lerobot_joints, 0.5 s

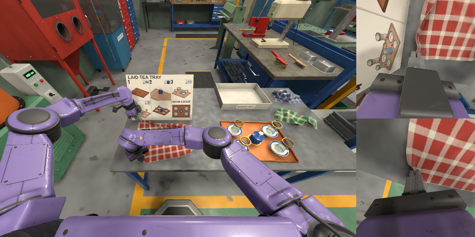R joints 76 -18 81 67 50 97 22, 374 198 821, 0 0 -100, 59 -81 0, 2. L joints 100 35 55 67 -39 -74 -45, 615 252 855, 0 -17 -99, -100 -5 1, 2. Torso joints 740. Base. Head 0 50. Camera 128 1 1452, 64 0 -77, 0 -100 0
{"right_j1.pos": 76.4, "right_j2.pos": -17.8, "right_j3.pos": 81.0, "right_j4.pos": 67.4, "right_j5.pos": 50.4, "right_j6.pos": 96.7, "right_j7.pos": 21.9, "right_grip.pos": 2, "left_j1.pos": 100.0, "left_j2.pos": 35.0, "left_j3.pos": 54.6, "left_j4.pos": 66.7, "left_j5.pos": -38.6, "left_j6.pos": -74.4, "left_j7.pos": -45.5, "left_grip.pos": 2, "t1.pos": 740.0, "forward.pos": 0.0, "left.pos": 0.0, "turn_left.pos": 0.0, "pan.pos": 0.1, "tilt.pos": 50.0}

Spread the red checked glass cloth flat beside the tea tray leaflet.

{"right_j1.pos": 82.9, "right_j2.pos": -9.3, "right_j3.pos": 85.2, "right_j4.pos": 81.4, "right_j5.pos": 51.3, "right_j6.pos": 103.5, "right_j7.pos": 18.6, "right_grip.pos": 0, "left_j1.pos": 110.0, "left_j2.pos": 36.1, "left_j3.pos": 48.8, "left_j4.pos": 72.6, "left_j5.pos": -32.3, "left_j6.pos": -79.4, "left_j7.pos": -20.0, "left_grip.pos": 0, "t1.pos": 740.2, "forward.pos": 0.0, "left.pos": 0.0, "turn_left.pos": 0.0, "pan.pos": 0.2, "tilt.pos": 50.0}
